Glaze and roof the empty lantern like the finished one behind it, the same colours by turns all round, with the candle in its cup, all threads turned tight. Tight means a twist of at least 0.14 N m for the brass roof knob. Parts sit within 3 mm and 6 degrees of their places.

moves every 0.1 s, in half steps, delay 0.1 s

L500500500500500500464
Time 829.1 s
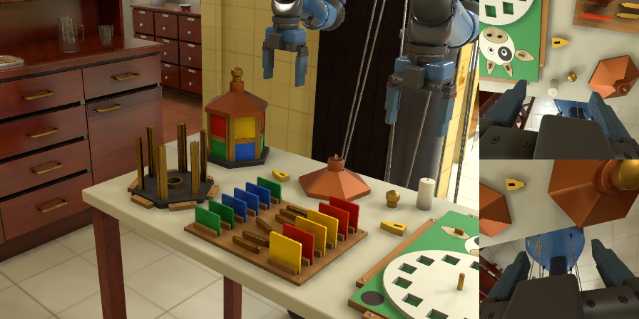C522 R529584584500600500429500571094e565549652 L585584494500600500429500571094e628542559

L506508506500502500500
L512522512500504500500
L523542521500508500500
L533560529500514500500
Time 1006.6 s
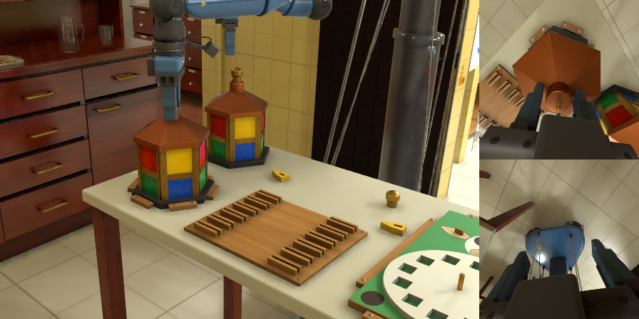C522 R493584682500600500495500600094e565549708 L464589528500600500504500600060e531520570

hold
hold
L500486500
L500464500
L514450498500498500490
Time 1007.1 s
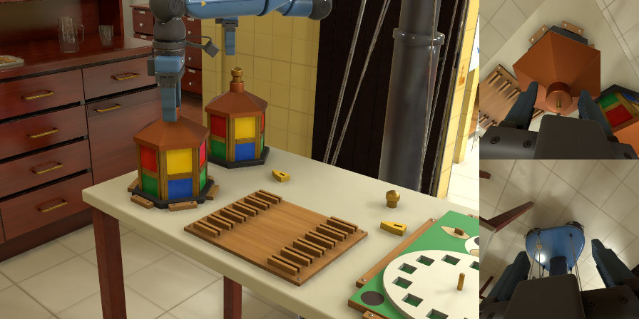C522 R493584682500600500495500600094e565549708 L464587528500600500504500600062e531520570

L540450495500494500500
L568472492500488500500
L590504489500482500500
L600528485500478500500
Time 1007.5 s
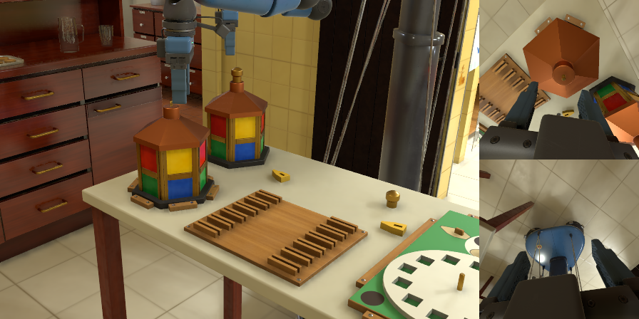C522 R493584682500600500495500600094e565549708 L474579526499600500497500600053e542530573

L602536485500474500500
L600538487500472498500
L598538487500470498500
L598538485500468500500
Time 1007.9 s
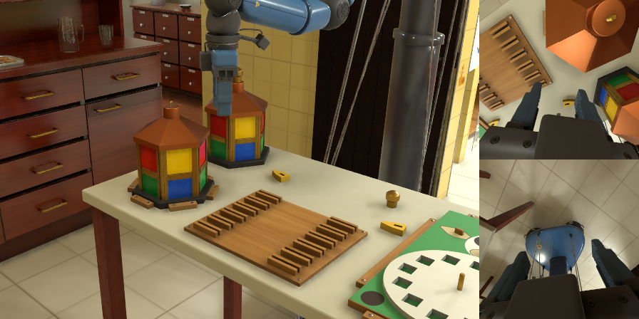C522 R493584682500600500495500600094e565549708 L496587523500600500477500597052e557540577

L600538485500466500500
L600538487500466498500
L600538487500466498500
L600538487500466500500
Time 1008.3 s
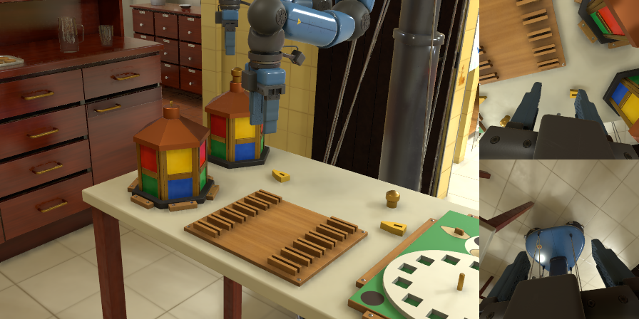C522 R493584682500600500495500600094e565549708 L516595520500600500456500590052e567545581

L598538487500466500500
L598536487500466500500
L598536485500466500500
L598536485500468498500
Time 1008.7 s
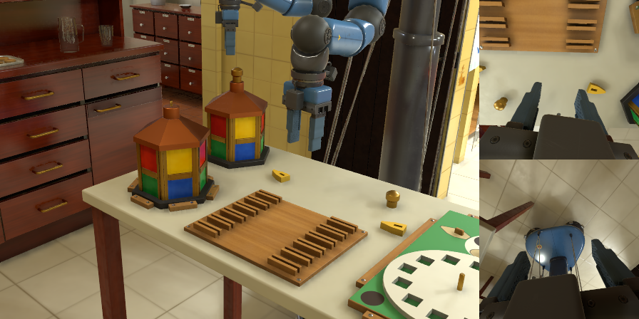C522 R493584682500600500495500600094e565549708 L540604517499600500432499573052e580549588

L600538487500468498500
L600538487500470500500
L598538487500474500500
L596536487500476498500
